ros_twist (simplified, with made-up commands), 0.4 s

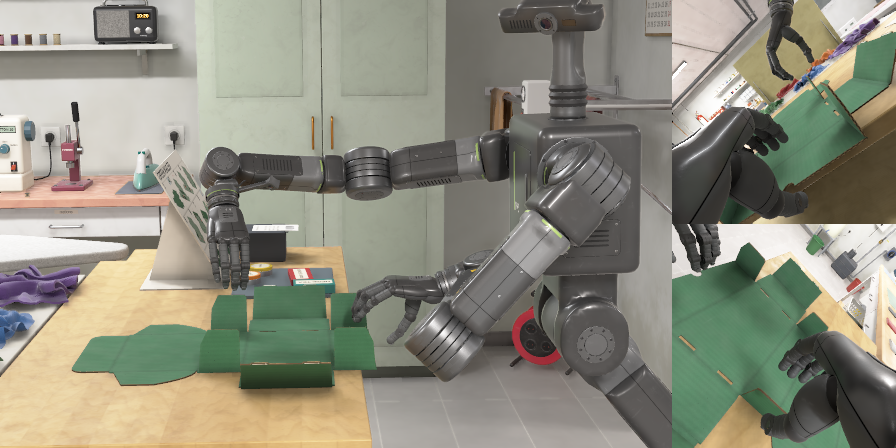R 587 -136 107, 0 0 -100, -22 98 0, 53, tips 15 11 125, 21 80 125, 4 78 126, -12 79 121, -27 80 109. L 331 -46 37, 58 1 -82, -81 5 -58, 61, tips 15 -9 125, 21 -86 126, 4 -84 125, -13 -84 121, -28 -85 109. Base. Camera 436 1831 581, -2 -98 -19, -100 2 -1

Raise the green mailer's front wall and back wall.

right_twist: {linear: {x: 0.006, y: 0.001, z: -0.058}, angular: {x: 0.00, y: 0.00, z: 0.00}}
right_gripper: {position: 0.038}
right_thumb: {thumb_x: 0.000, thumb_y: 0.015, thumb_z: 0.000}
right_index: {index_x: 0.000, index_y: -0.015, index_z: 0.000}
right_middle: {middle_x: 0.000, middle_y: -0.014, middle_z: 0.000}
right_ring: {ring_x: 0.000, ring_y: -0.014, ring_z: 0.000}
right_little: {little_x: 0.000, little_y: -0.013, little_z: 0.000}
left_twist: {linear: {x: 0.039, y: -0.004, z: -0.065}, angular: {x: -0.01, y: -0.04, z: 0.03}}
left_gripper: {position: 0.050}
left_thumb: {thumb_x: 0.000, thumb_y: -0.008, thumb_z: 0.000}
left_index: {index_x: 0.000, index_y: 0.012, index_z: 0.000}
left_middle: {middle_x: 0.000, middle_y: 0.012, middle_z: 0.000}
left_ring: {ring_x: 0.000, ring_y: 0.012, ring_z: 0.000}
left_little: {little_x: 0.000, little_y: 0.010, little_z: 0.000}
cmd_vel: {linear: {x: 0.000, y: 0.000}, angular: {z: 0.000}}
